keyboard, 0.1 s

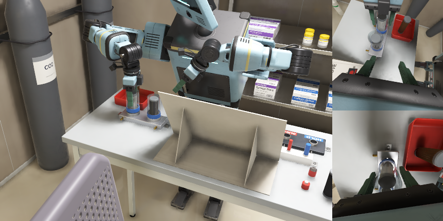R -131 721 1287, 0 100 0, 15 0 99, 65. L 64 640 1261, -52 82 23, 39 0 92, 64. Base. Camera 1693, 1 52 86, 100 -2 0

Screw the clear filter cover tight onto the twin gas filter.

R> q13
